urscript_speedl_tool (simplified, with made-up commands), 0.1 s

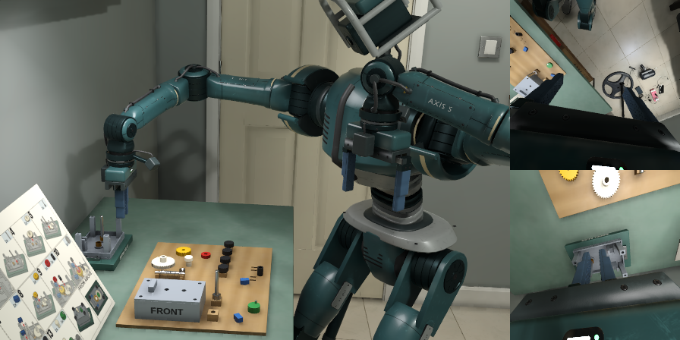R -309 552 1401, -1 100 0, -8 0 -100, 16. L 219 357 1026, 0 100 0, 60 0 -80, 110. Base. Camera 671, 1 30 95, 100 -3 0

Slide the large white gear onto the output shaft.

right: speedl(in_tool([0.207, 0.081, -0.003, -0.04, 0.01, 0.07]), a=5)
right: rq_move(217)
left: speedl(in_tool([0.000, 0.000, 0.000, 0.00, 0.00, 0.00]), a=5)
left: rq_move(0)
set_base([0.000, 0.000, 0.00])
